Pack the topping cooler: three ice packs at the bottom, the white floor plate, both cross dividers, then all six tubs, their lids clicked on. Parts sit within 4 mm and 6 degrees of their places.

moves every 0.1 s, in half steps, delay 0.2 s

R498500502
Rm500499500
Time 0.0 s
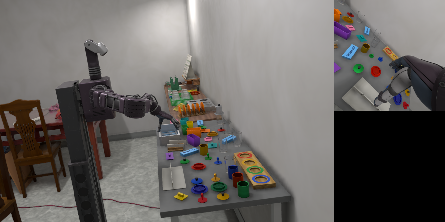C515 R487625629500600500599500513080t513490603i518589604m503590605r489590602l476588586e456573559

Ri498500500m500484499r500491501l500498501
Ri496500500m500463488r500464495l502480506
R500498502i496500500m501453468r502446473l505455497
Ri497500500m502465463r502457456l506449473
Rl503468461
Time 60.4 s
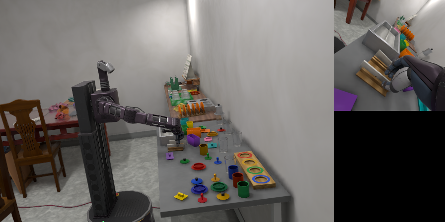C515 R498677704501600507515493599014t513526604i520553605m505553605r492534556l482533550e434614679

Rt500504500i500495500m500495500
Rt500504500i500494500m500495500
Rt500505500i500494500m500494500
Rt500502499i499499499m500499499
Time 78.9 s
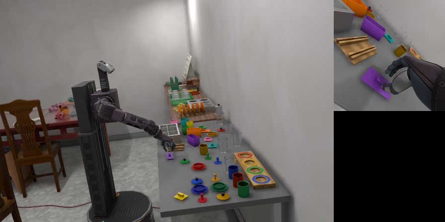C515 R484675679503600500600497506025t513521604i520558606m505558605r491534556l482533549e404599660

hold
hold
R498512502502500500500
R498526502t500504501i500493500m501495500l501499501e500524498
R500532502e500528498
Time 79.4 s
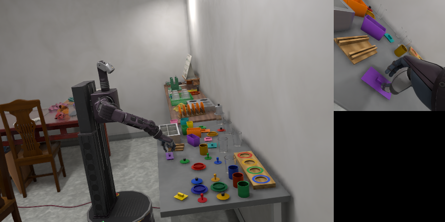C515 R484676679503600500600497506025t513521604i520558606m505558605r491534556l482533549e404599660

R500526500t500505500i500493499m500495500
R500514502t500506500i500493500m500495500
Rt500506500i500494500m500495500
Rt500506500i500494500m500495500
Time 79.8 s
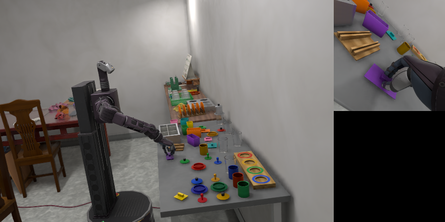C515 R484682679503600501600497506014t513525605i520550605m505553605r492534556l482532550e405603660

Rt500500499i500499499m500494500
Rt500505499i499496499m500499500
Rt501511497i499494498m500498498r500500499l500500499
R498496502t501517495i498492497m499496497r500500497l500500498
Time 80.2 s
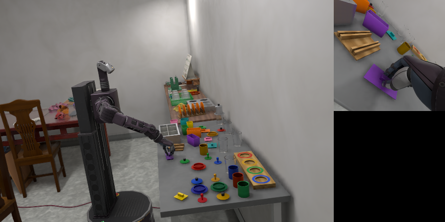C515 R484682679503600501600497506009t512526605i520548606m506548606r492534556l482532550e405604660

R500490502t502518494i498490497m499494497e494506498
R500472502m499493497l501500498e484506495
R500450504r500500498l501500498e475502492
R513424517500496500500i498490496r500500498e488490497
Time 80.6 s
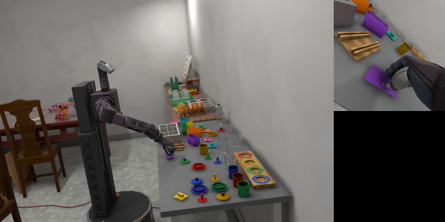C515 R484681679503600501600497506007t512528605i520547606m505549605r492534553l482532548e404604660

R530414532500492500500r500500498l500500498e506480502
R554426556500486500500
R571450572500482500500r500500498l500500498
R582472583500478500500
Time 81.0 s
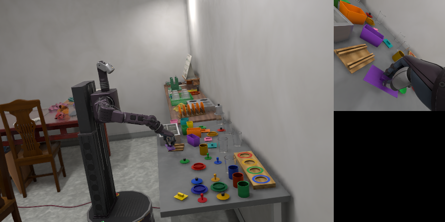C515 R488666683504600501599496509007t512528605i521546606m505549605r492534551l483533546e402602659

R584482585500478500500
R584490587500478498500t504517494r500501498l500501499
R582498587500478498500e591500563
R578508582500480500500
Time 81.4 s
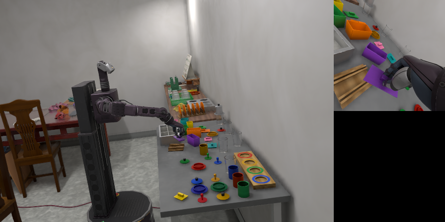C515 R504660700503600501597497524007t512528605i521546606m505549605r492534549l482533545e419599667

R574510576498482498500
R559512563500484498500
R545510546500488498500
R526506526500494498500
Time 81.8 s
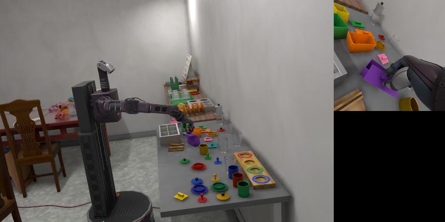C515 R520662716503600501593497538007t512528605i521546606m505549605r492534548l482534544e437600681

R511502515
R502500506
hold
R498500502500498500500
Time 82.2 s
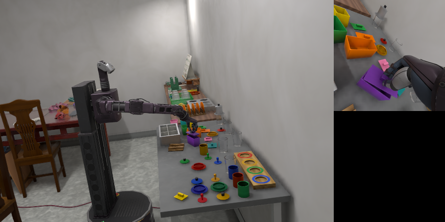C515 R526663721503600502591496542007t512528605i521546606m505549605r492534548l482534544e443604687

hold
hold
hold
R500504502500512500500
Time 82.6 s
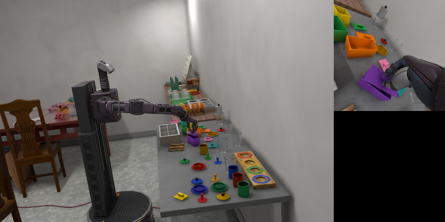C515 R525664721503600502590496542007t512528605i521546606m505549605r492534548l482534544e443605688

R500510500502520500500i496490496r500501499l500501499
R500516502502516500500
R500520502502508500500
R498522502500504500500
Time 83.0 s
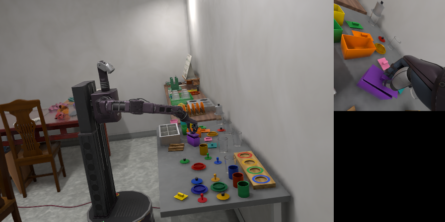C515 R526665721503600503594496534007t512528605i520547606m505549605r492535548l482534543e443604688

R498522502e504504506
R498522504
R498526502
R500528502
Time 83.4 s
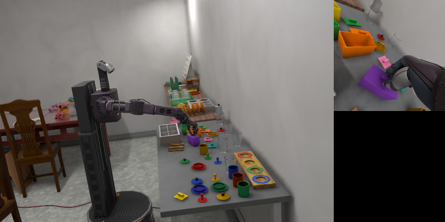C515 R526668721504600503595495532007t512528605i519547606m505548605r492535547l482535543e443605689

R500526502t502517494i499490496r499501499l500501500
hold
hold
R500508500
R500488500
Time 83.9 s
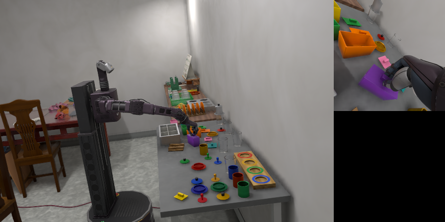C515 R526669721504600503595495532007t512528605i520547606m505548605r491536547l482535543e444605689

R498452502
R494418506
R476404522500504498500e483438487
R457412539500508500500e479428488
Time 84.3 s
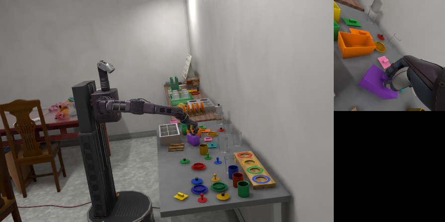C515 R526666721503600503595496532007t512528605i520547606m505548605r491536547l481536543e443603688

R437434557500514502500
R426456568500516502500
R422474574500518500500
R420482576500518500500
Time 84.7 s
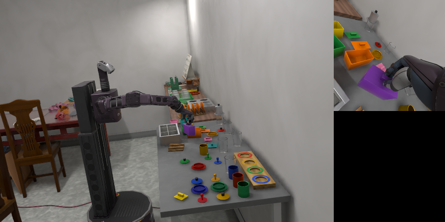C515 R519649728503600503596496527007t511528605i520547606m505548605r491536547l481536543e439590686

R418490576502518502500
R418496576502518502500e508474525
R418502578500520502500
R420506576500520500500
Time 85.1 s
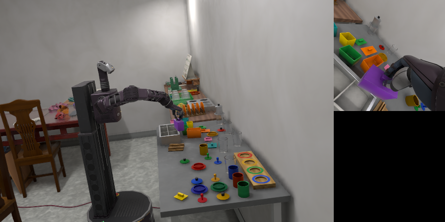C515 R503645742504600502599496515007t511528605i520547606m505548605r491536547l481536543e437582687

R424512572500518500500
R429516565502516502500e530492554
R442516554502512502500e524482556
R459512541500508502500e516476553
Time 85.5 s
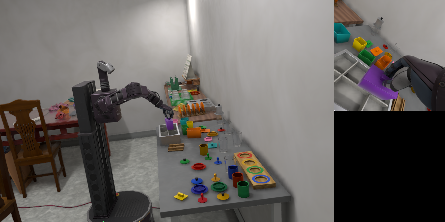C515 R486646757504600502600496502007t511528605i520547606m505549605r491536547l481536543e442579695

R474508524500506500500e509482537
R487502513e505492518
hold
R498500504500500502500
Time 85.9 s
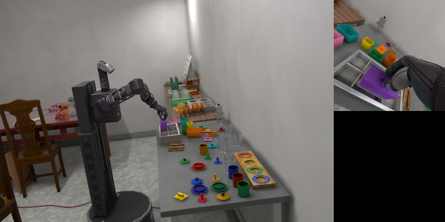C515 R477649766504600502600496495007t511528605i520547606m505549605r491536547l481536543e446575705

R498500502
hold
hold
R498500504498498496500e499494508
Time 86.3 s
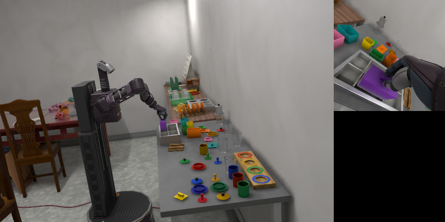C515 R477649766503600502600497494007t511528605i520547606m505549605r491536547l481536543e446575706

R496506506498498494500t503517495i498491497e501490516
R496518506e504492520
R498530504498500498500e511506517
R500538502e515522513
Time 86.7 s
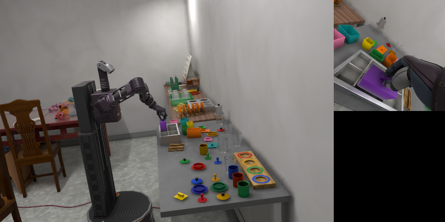C515 R476650767506600502600494495007t512528605i520547606m505548605r491536547l481536543e446574707

R500540502e515528507
R498534500e512526505
R498526502e510520503
R498514502
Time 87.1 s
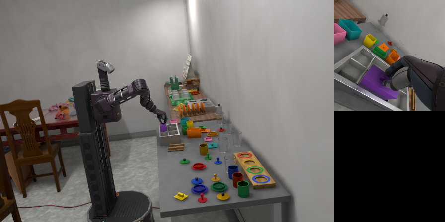C515 R476658767506600501600494495007t512528605i520547606m505549605r491536547l481536543e448577710

hold
hold
hold
hold
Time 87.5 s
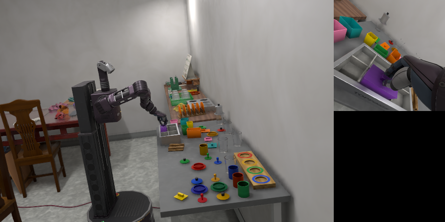C515 R476660767506600501600494495007t512528605i520547606m505549605r491536547l481536543e450580711

hold
hold
hold
hold
